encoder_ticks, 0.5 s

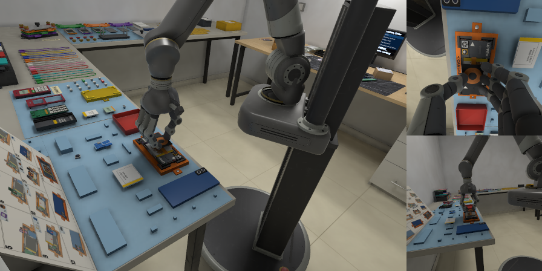R joints -28 19 16 126 -19 42 -21, 376 285 70, 1 1 -100, 50 86 1, 25, tips 0 -26 176, 30 23 178, 0 23 178, -30 23 179. Torso joints 703. Base. Camera 47 863 534, 25 -79 -56, -92 -37 10
1734,2265,2230,3477,1826,2522,1811,25,0,-26,176,30,23,178,0,23,178,-30,23,179,703,0,0,2048

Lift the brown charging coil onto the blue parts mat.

1625,2308,2246,3379,1789,2590,1920,10,0,-2,166,30,9,173,0,9,173,-30,9,174,703,0,0,2048
